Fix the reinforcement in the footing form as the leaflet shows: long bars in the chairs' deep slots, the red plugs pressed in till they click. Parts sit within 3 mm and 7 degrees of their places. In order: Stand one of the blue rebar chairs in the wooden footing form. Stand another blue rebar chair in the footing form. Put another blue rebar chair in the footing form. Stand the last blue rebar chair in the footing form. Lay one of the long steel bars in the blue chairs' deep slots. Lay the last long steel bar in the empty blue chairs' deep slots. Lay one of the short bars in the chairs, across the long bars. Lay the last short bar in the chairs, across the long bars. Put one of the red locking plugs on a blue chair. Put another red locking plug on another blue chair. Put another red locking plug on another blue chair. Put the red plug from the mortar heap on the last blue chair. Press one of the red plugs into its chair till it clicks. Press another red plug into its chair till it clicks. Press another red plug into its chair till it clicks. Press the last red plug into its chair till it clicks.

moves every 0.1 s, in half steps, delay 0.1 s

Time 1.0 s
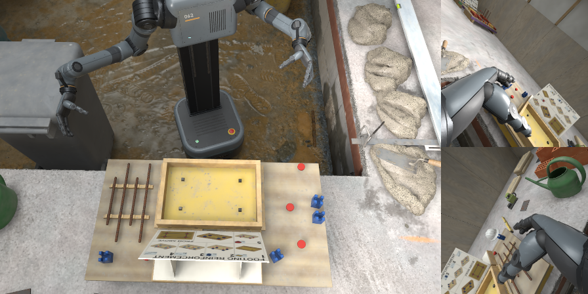C563 R344788427568518429429538441096t517487622i529606624m506607625r482607621e392795538 L568773473439522424421491561096t517513622i529394624m506393625r482393621e532787595

hold
B504500495
B513500483
B525499466
R501502494 L500502490 B537498450
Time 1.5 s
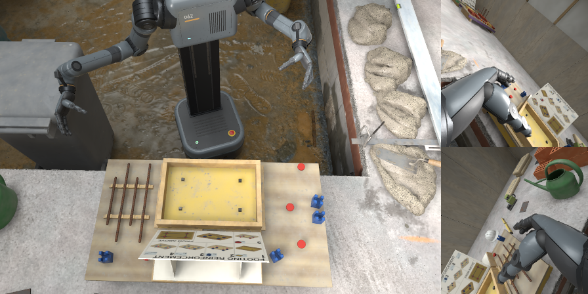C563 R342787428566517427427538443096t517487622i529606624m506607625r482607621e392795537 L566772468437522426423491563096t517513622i529394624m506393625r482393621e533787592

R498504494 B546497439
B552497434
L498500497 B554497431
B553497433
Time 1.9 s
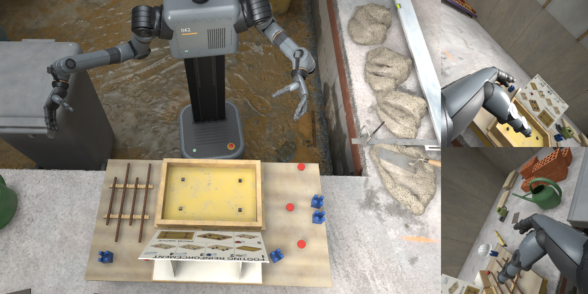C563 R326788433551518416418538458096t517487622i529606624m506607625r482607621e396795532 L554773430424522439436491576096t517513622i529394624m506393625r482393621e544787562

B549497437
B541498448
B530499463
R501498504 L502498506 B517499480
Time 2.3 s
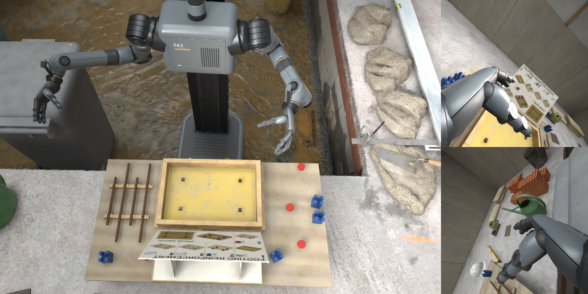C563 R312788440535518408411538473096t517487622i529606623m506607625r482607621e398795525 L535773396414522454451491587096t517513622i529394624m506393625r482393621e550787527

R503496505 L504498509
L505498511
R502498503
hold
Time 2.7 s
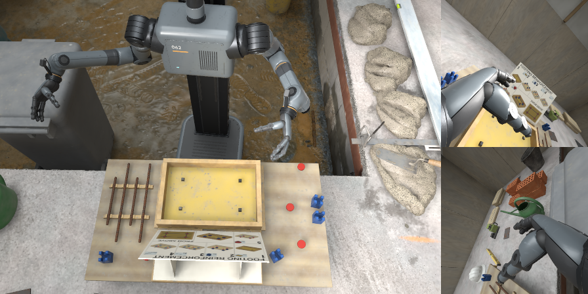C563 R311787442534517407411538475096t517487622i529606623m506607625r482607621e399795524 L534773394413522455453491588096t517513622i529394623m506393625r482393621e550787520

hold
hold
hold
L501498502
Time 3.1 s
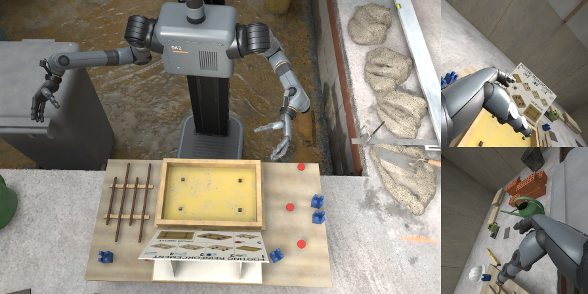C563 R310788441534518407411538475096t517487622i529606623m506607625r482607621e399795524 L534773393413522455453491588096t517513622i529394624m506393625r482393621e550787520

hold
hold
B502500503
B509500515
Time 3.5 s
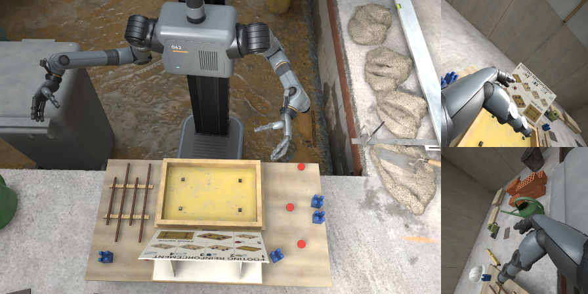C563 R310788441534518407411538475096t517487622i529606623m506607625r482607621e399795524 L534773393413522455453491588096t517513622i529394624m506393625r482393621e550787520

B517500530
R501502492 L501502494 B520501538
R502502489 B514501530
hold
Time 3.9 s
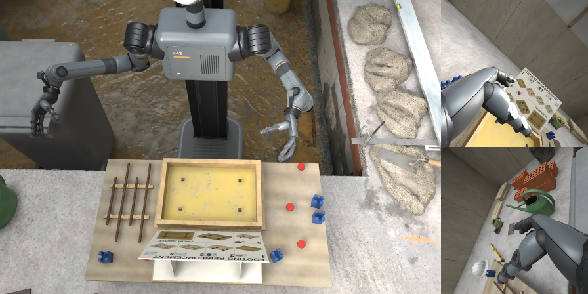C563 R315788421541518410413538468096t517487622i529606623m506607625r482607621e397795513 L541773391417522449446491584096t517513622i529394623m506393625r482393621e549787519

R499496513
hold
R498500504
hold
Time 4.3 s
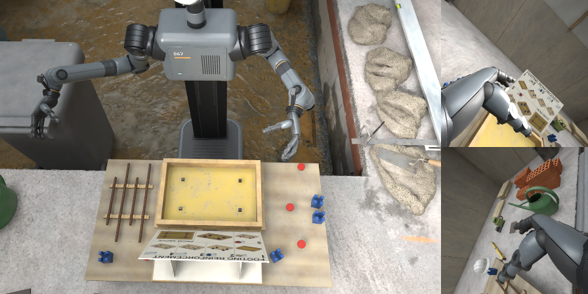C563 R316787421541517411413538467096t517487622i529606623m506607625r482607621e397795510 L542772393417522448445491583096t517513622i529394623m506393625r482393621e548787520

hold
L500500500
hold
hold
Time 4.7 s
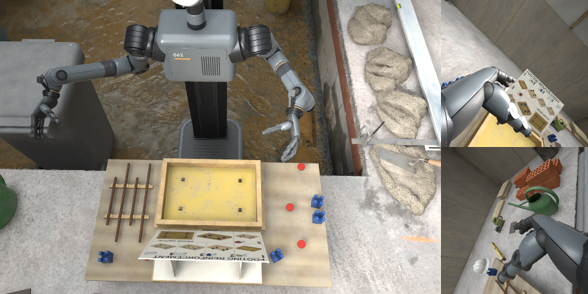C563 R316788421541518411413538467096t517487622i529606623m506607625r482607621e397795510 L542773392417522448445491583096t517513622i529394623m506393625r482393621e548787519

hold
R500504497 L500504497
R500512500e500512500 L500514500e500512500
R501526502e500530500 L501526502e500530500
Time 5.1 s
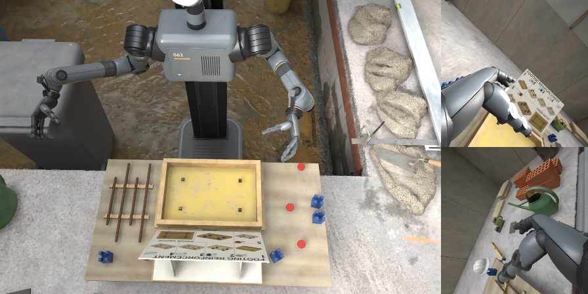C563 R316788420541518411413538467096t517487622i529606623m506607625r482607621e397795510 L542773392417522448445491583096t517513622i529394623m506393625r482393621e548787519

R500542500e500542500 L501540502e500542500
R500552500e502544499 L500550500e496544501
R500552500e502542499 L499554498e494542502
R500546500e502542499 L500546500e497542500
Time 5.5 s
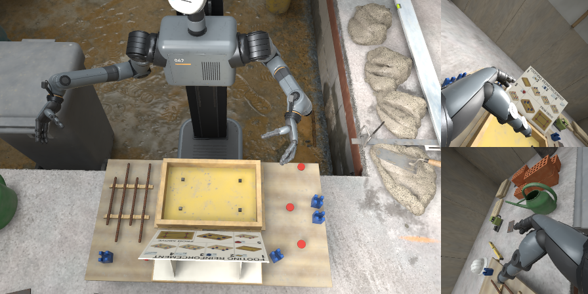C563 R316798421541518411413538467096t517487622i529606623m506607625r482607621e397803510 L542783392417522448445491583096t517513622i529394623m506393625r482393621e547795519

R500538500e500540500 L500538500e502540499
R500536500e498540501 L500536500e503540500
R500540500e500542500 L500542500e500542500
R500542500e500542500 L500542500e500542500
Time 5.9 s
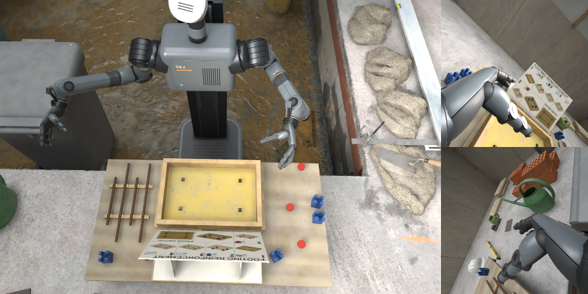C563 R316807420541517411413538467096t517487622i529606623m506607625r482607621e397812510 L542792392417522448445491583096t517513622i529394623m506393625r482393621e547804519

R500540500e500540500 L500540500e500540500
R500534500e498538501 L500532500e504538499
R500520500e496532501 L500520500e509532499
hold
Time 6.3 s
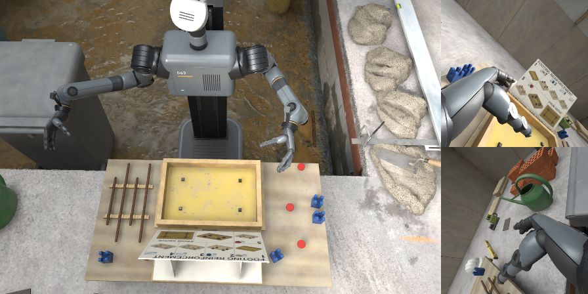C563 R316815420541517411413538467096t517487622i529606623m506607625r482607621e397821510 L542800392417522448445491583096t517513622i529394623m506393625r482393621e547813519

hold
hold
hold
hold
hold
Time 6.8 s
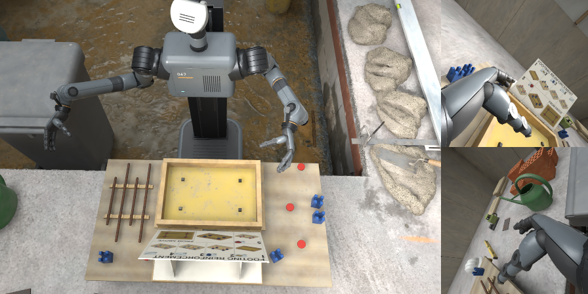C563 R316815420541518411413538467096t517487622i529606623m506607625r482607621e397823510 L542800392417522448445491583096t517513622i529394623m506393625r482393621e548815519

Lr501507501
Lr503532498
Lr505561475
Lr504558450
Lr502534452
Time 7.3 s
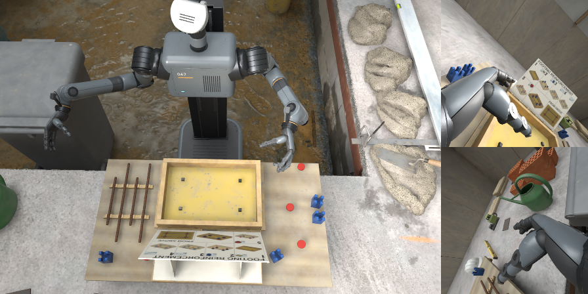C563 R316815420541518411413538467096t517487622i529606623m506607625r482607621e397823510 L542800392417522448445491583096t517513622i529394623m506393625r486441610e548815519

hold
Lr500501491
Lr500500495
L500498500
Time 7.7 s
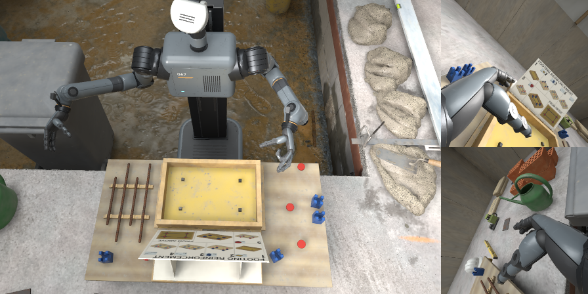C563 R316815420541518411413538467096t517487622i529606623m506607625r482607621e397823510 L542800392417522448445491583096t517513622i529394623m506393625r487461570e548815519

L500492497498498504500r500499497
L504476495494496512500e500502497
L507458490489494522500e505502497
L515442487485490530500e508502494
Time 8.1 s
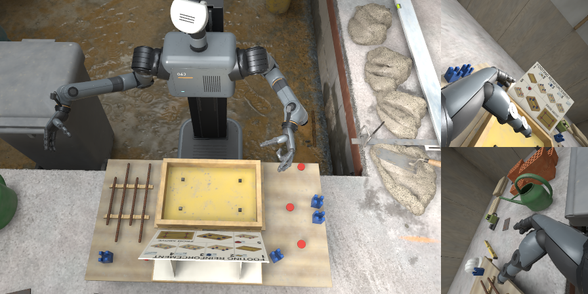C563 R316815420541517411413538467096t517487622i529606623m506607625r482607621e397823510 L543796391417515446444490582096t517513622i529394623m506393625r487460567e548815519

L524430485482486540500e507504493
L534418486478484552500e507504490
L547412487478484562500e508504487
L564410489479482574500e508506484
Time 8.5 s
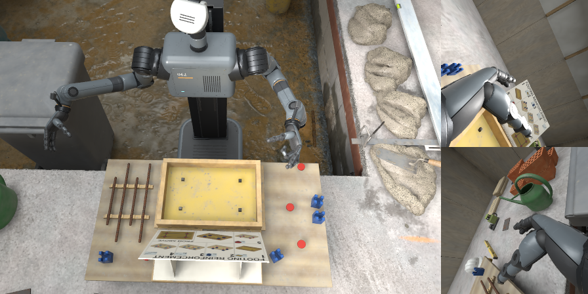C563 R316815420541517411413538467096t517487622i529606623m506607625r482607621e397823510 L549779387424480438440483578096t517513622i529394623m506393625r487460567e550816517

L580418492478480584500e507508483
L596436494481480591500e509508481
L609462492487482600500e511508480
L615492490492482606500e512506479
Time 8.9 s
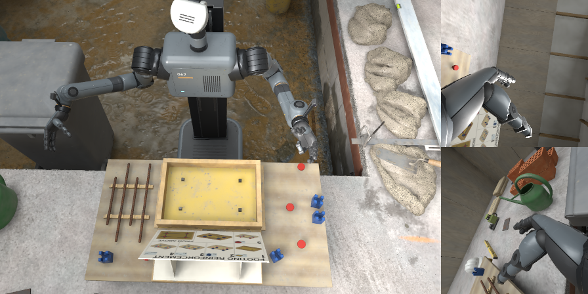C563 R316815420541517411413538467096t517487622i529606623m506607625r482607621e397823510 L569761386461434436449458575096t517513622i529394623m506393625r487460567e553817514

L618524483496484616500e514508475
L621554473495492628500e522508465
L621572466489498637500
L608584463488498638500
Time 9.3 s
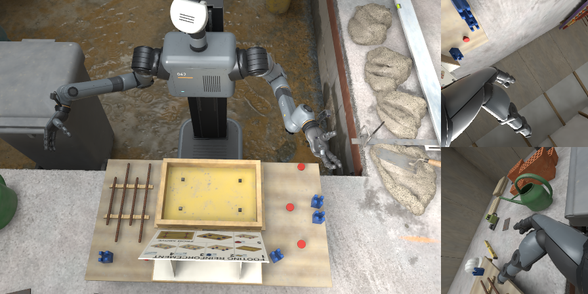C563 R315815420541517411413538467096t517487622i529606623m506607625r482607621e397823510 L597768382533428439494434575096t517513622i529394623m506393625r487460567e557818508

L587596461489498640500e534502451
L562600459490496639500e535498453
L534598461492494635500e533496453
L508592463497492627500e529494455
